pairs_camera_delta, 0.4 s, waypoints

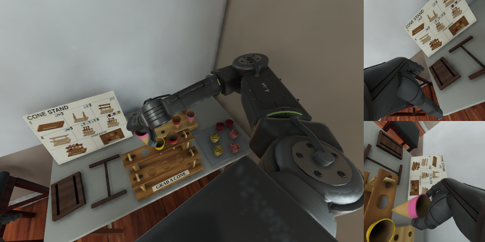R -161 41 558, 4 34 94, -99 -10 8, 31, tips 13 9 105, 12 68 106, 5 37 58, -9 34 51, -18 34 47. L -471 322 396, 0 62 78, 57 65 -51, 81, tips 13 10 103, 18 -89 104, 3 -89 105, -11 -90 102, -24 -88 86. Base. Head -34 52. Camera 773, 0 -62 -78

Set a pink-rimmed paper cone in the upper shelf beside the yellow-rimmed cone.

R: position x=-10 y=+61 z=+28 rotation rx=-0.5 ry=-2.1 rz=-2.8 grip=-15 thumb thumb_x=+0 thumb_y=+5 thumb_z=+0 index index_x=+0 index_y=-5 index_z=+0 middle middle_x=+0 middle_y=+0 middle_z=+0 ring ring_x=+0 ring_y=+0 ring_z=+0 little little_x=+0 little_y=+0 little_z=+0 | L: position x=-1 y=+0 z=+0 rotation rx=+0.1 ry=+0.0 rz=+0.0 | base forward=+0 left=+0 turn_left=+0.0 | head pan=+0.2 tilt=+0.0
